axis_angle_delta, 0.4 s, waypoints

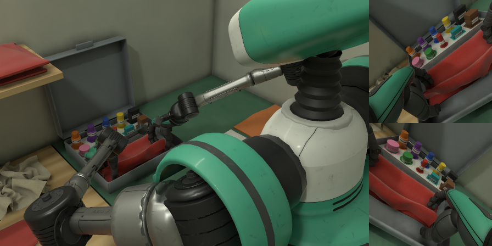R 612 -113 28, 1 5 -100, 100 6 2, 51, tips 15 14 124, 24 79 125, 6 81 125, -10 40 66, -21 40 59. L 608 89 28, 2 -5 -100, -100 0 -2, 49, tips 15 -15 124, 24 -79 126, 6 -79 125, -10 -40 66, -22 -39 60. Base. Camera -194 457 789, 63 -53 -56, -64 -77 0

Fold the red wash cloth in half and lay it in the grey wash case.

right position: 0.3 0.0 -0.1; gripper: 5.0; thumb: 0.0 0.0 -0.1; index: 0.0 0.0 0.0; middle: 0.0 -0.1 0.0; ring: 0.0 0.0 0.0; little: 0.0 0.0 0.0
left position: 0.3 0.0 0.0; thumb: 0.0 0.0 0.0; index: 0.0 0.0 0.0; middle: 0.0 0.0 0.0; ring: 0.0 0.0 0.0; little: 0.0 0.0 0.0
base: 0.0 0.0 0.0
